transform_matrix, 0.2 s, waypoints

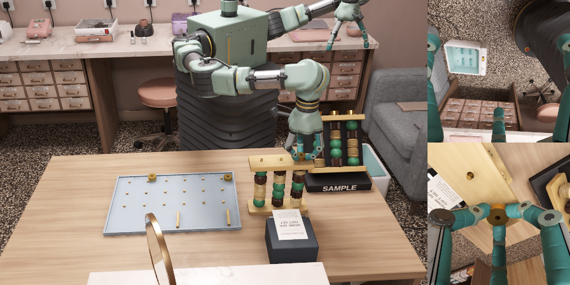R 618 -232 200, 1 0 -100, 16 99 0, 20, tips 0 -20 145, 15 9 145, -15 9 144. L 351 287 339, 0 0 -100, 0 -100 0, 142, tips 0 82 147, 71 -41 147, -71 -41 147. Base. Camera 1208 -1007 859, -66 52 -54, 62 78 -2
right matrix: -0.986 0.164 0.009 0.618 0.164 0.987 0.000 -0.232 -0.009 0.002 -1.000 0.200; gripper: 0.020; thumb: 0.000 -0.020 0.145; index: 0.015 0.009 0.145; middle: -0.015 0.009 0.144
left matrix: 1.000 0.000 -0.002 0.351 0.000 -1.000 -0.002 0.287 -0.002 0.002 -1.000 0.339; gripper: 0.142; thumb: 0.000 0.082 0.147; index: 0.071 -0.041 0.147; middle: -0.071 -0.041 0.147
base: 0.000 0.000 0.000

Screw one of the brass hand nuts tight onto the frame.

right matrix: -0.985 0.172 0.008 0.618 0.172 0.985 0.000 -0.233 -0.008 0.001 -1.000 0.194; gripper: 0.005; thumb: 0.000 0.008 0.129; index: -0.015 -0.010 0.121; middle: 0.012 -0.014 0.121
left matrix: 1.000 0.000 -0.001 0.351 0.000 -1.000 -0.001 0.287 -0.001 0.001 -1.000 0.339
